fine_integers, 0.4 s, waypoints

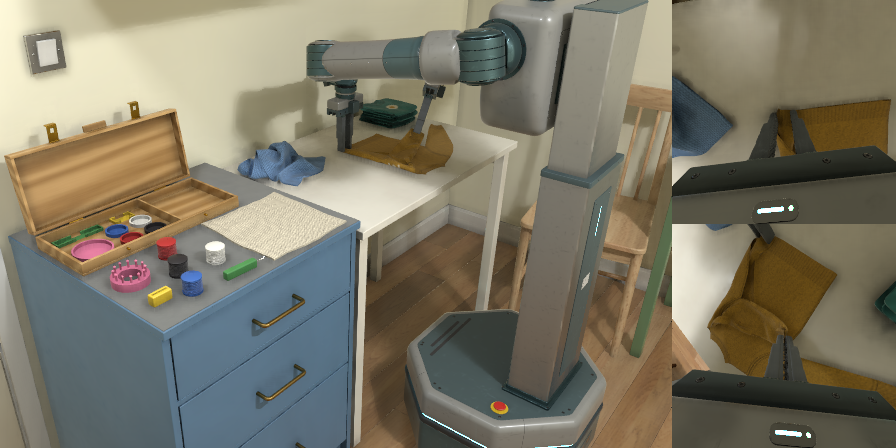R 506 -237 812, 1 46 -89, 47 -79 -40, 3. L 653 -33 776, 0 0 -100, -1 -100 0, 24. Base. Camera -596 1575 1548, 55 -69 -46, -78 -63 1
50609,-23709,81174,-25960,-6382,-1676,329,65322,-3321,77615,31400,-94,18,2384,0,0,0

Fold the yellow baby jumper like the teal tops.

50664,-23711,81121,-25947,-6372,-1660,91,65324,-3213,77647,31443,-80,-92,2364,8,-3,-4
